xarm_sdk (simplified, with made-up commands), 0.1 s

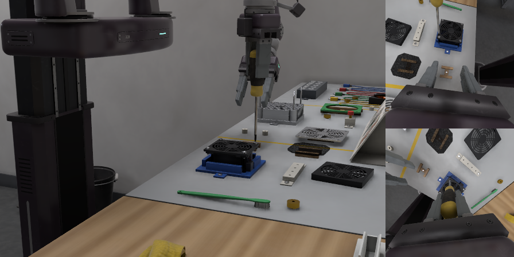R 424 -9 1032, -1 0 -100, 73 -68 -1, 30. L 372 128 942, 1 -67 -74, -100 0 -1, 55. Base. Camera 731 -1068 1163, -39 89 -23, 92 40 0
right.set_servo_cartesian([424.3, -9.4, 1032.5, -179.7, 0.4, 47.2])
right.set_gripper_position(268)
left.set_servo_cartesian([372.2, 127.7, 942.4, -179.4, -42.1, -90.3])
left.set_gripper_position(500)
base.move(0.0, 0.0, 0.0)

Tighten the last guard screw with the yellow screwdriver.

right.set_servo_cartesian([423.9, -10.3, 1034.7, -179.6, 0.5, 67.7])
right.set_gripper_position(0)
left.set_servo_cartesian([371.9, 127.6, 942.3, -179.4, -42.1, -90.3])
